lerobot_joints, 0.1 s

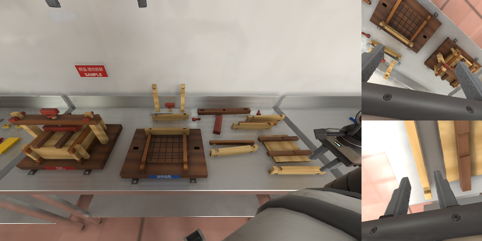R joints 90 132 -105 108 -95 76 -88, 115 -585 79, 0 0 -100, 90 -43 0, 36. L joints 152 -14 -136 43 -11 107 -138, 402 -38 504, 0 0 -100, 0 100 0, 110. Torso joints 411. Base. Head -25 42. Camera 116 -35 491, 67 -32 -67, -42 -91 0
{"right_j1.pos": 89.9, "right_j2.pos": 131.6, "right_j3.pos": -104.8, "right_j4.pos": 108.0, "right_j5.pos": -94.7, "right_j6.pos": 75.9, "right_j7.pos": -87.9, "right_grip.pos": 33, "left_j1.pos": 151.7, "left_j2.pos": -13.5, "left_j3.pos": -135.6, "left_j4.pos": 43.4, "left_j5.pos": -11.1, "left_j6.pos": 106.9, "left_j7.pos": -138.2, "left_grip.pos": 100, "t1.pos": 410.9, "forward.pos": 0.0, "left.pos": 0.0, "turn_left.pos": 0.0, "pan.pos": -25.1, "tilt.pos": 41.9}

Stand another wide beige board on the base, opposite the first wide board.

{"right_j1.pos": 89.5, "right_j2.pos": 131.5, "right_j3.pos": -105.2, "right_j4.pos": 110.7, "right_j5.pos": -95.4, "right_j6.pos": 75.3, "right_j7.pos": -84.9, "right_grip.pos": 28, "left_j1.pos": 151.7, "left_j2.pos": -13.5, "left_j3.pos": -135.6, "left_j4.pos": 43.4, "left_j5.pos": -11.1, "left_j6.pos": 106.9, "left_j7.pos": -138.2, "left_grip.pos": 100, "t1.pos": 410.9, "forward.pos": 0.0, "left.pos": -0.1, "turn_left.pos": 0.0, "pan.pos": -25.1, "tilt.pos": 41.9}
